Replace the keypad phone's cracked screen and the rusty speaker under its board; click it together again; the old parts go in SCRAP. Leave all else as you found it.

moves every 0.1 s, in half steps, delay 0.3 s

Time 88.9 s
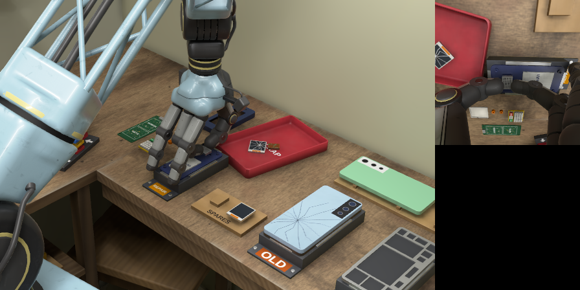C532 R501694551500600500429501429010t500482658i530606671m500515660r470606671e503543468

R500502500
hold
hold
R502500501
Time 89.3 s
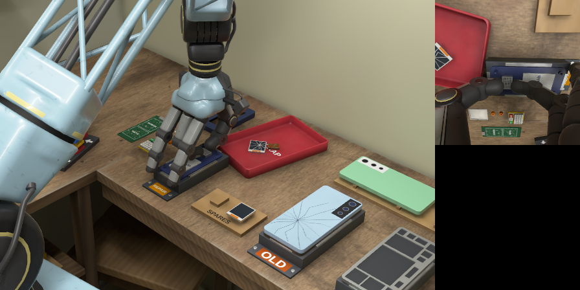C532 R501694551501600500429500429010t500482658i530607670m500515660r470607670e503543468

R501498503501498498500
R501500503
R500504500
hold
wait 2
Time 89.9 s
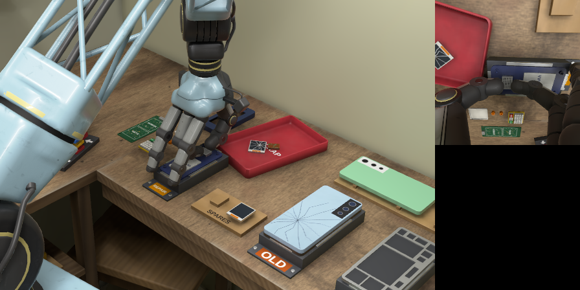C532 R501694551501600500430501429010t500482658i530607670m500515660r470607670e503544468

Rt500501499i500499500m500498499
Rt500499500i500500501m500499500r500500501
Rm500501500r500499500
Rt500499500i500499500r500499500
Rt500498500m500502500r500501499
R502500501m500502500r500499501
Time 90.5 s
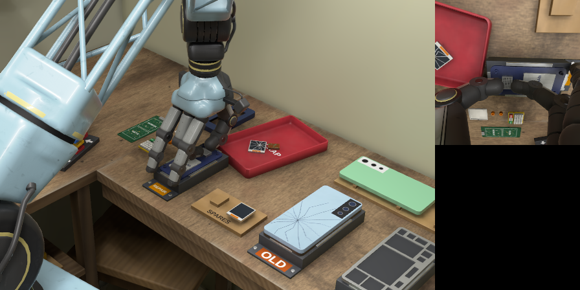C532 R501694551501600500430500429010t500482658i530608670m500515660r470609669e503544468

Rt500497500i500499501m500504500
Rt500497500i500498502
Rr500499501
Rr500499500
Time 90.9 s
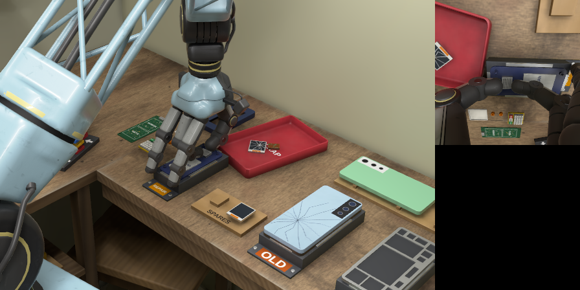C532 R501694551501600500430501429013t500480658i530608669m500517660r470610669e503544468

R500500500
R500496500i500497502r500500499
R500492500r500497501
R500488500r500498501
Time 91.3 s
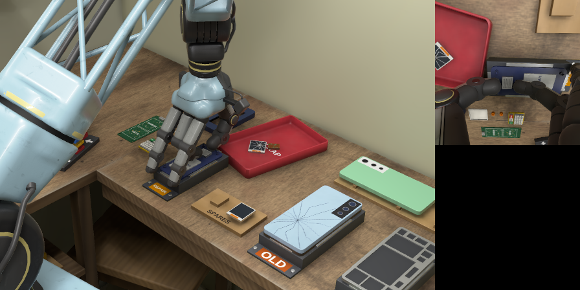C532 R501694551501600500430501429019t500478658i530608670m500520660r470609669e503544468

R500490500r500499501
Ri500508494r500507496
Ri500511492r500511493
Ri500513491r500513491
